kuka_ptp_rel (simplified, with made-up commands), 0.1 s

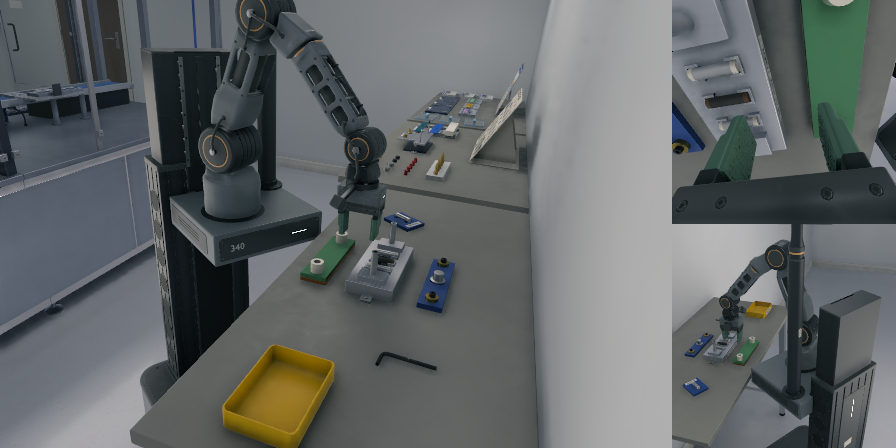R joints -25 13 127 0 40 83, 381 147 90, 1 0 -100, -84 -54 -1, 60. Torso joints 500. Base. Camera 1076 -477 520, -71 57 -41, 60 79 6

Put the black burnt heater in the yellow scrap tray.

PTP_REL {A1 -0.74, A2 1.62, A3 -3.58, A4 0.00, A5 1.94, A6 0.73}
GRIP(58.0)
